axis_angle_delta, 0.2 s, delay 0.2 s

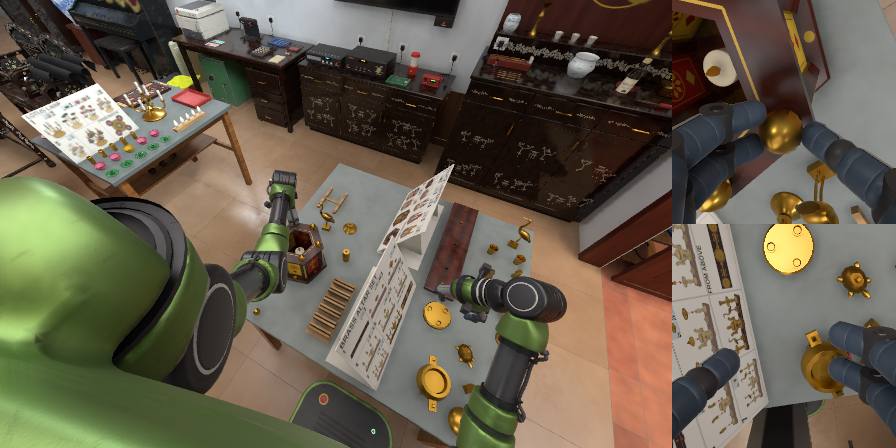R 464 -127 1146, 17 -2 -99, -9 -100 0, 53, tips 0 -36 145, 12 35 146, -12 34 146. L 591 498 986, -13 -17 -98, 62 76 -21, 21, tips 0 19 145, 12 -19 147, -12 -19 148. Base. Head 28 53. Camera 100 37 1820, 53 28 -80, 47 -88 0

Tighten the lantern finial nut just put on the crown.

right position: 0.0 0.0 0.0; gripper: 5.3; index: 0.0 0.0 0.0; middle: 0.0 0.0 0.0
left position: -0.3 0.0 0.0; rotation: 0.00 0.01 1.00 56.7; gripper: 3.1; thumb: 0.0 0.5 0.0; index: 0.0 -0.3 0.0; middle: 0.0 -0.5 -0.1
base: 0.0 0.0 0.0
head: -0.1 0.0
